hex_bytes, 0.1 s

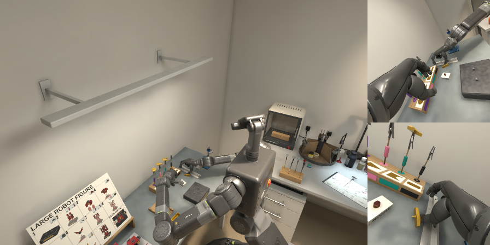R 12 1172 1355, -44 89 6, -73 -40 55, 59, tips 15 10 124, 24 84 126, 7 84 125, -10 40 66, -22 39 60. L -57 1048 1109, 17 91 37, -10 39 -91, 40, tips 15 -19 125, 24 -74 126, 6 -74 126, -10 -40 66, -22 -39 60. Base. Camera 1961, 0 48 87, 100 0 0

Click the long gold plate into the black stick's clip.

81B7F37F57D08118195D9800800800800800800800800800800800800800800800800800800800800800956800800800800800800800800800800800800800800800800800800
